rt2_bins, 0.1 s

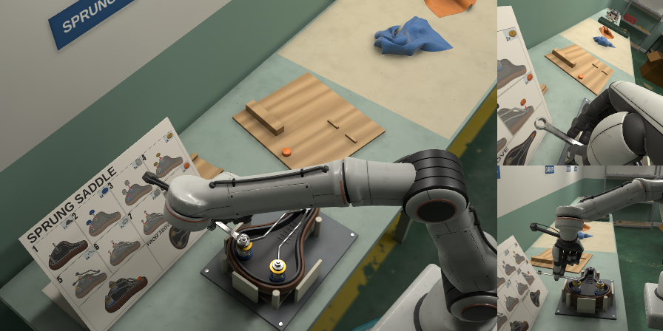R 564 242 142, 16 4 -99, 10 -99 -2, 7, tips 21 50 177, 35 78 179, 8 80 177, -14 61 79, -31 60 72. Base. Camera -19 734 1256, 44 -45 -77, -72 -70 -1

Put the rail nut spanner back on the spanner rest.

0 129 129 128 128 128 128 255 128 128 128 128 128 128 128 128 128 128 128 128 128 128 128 128 128 128
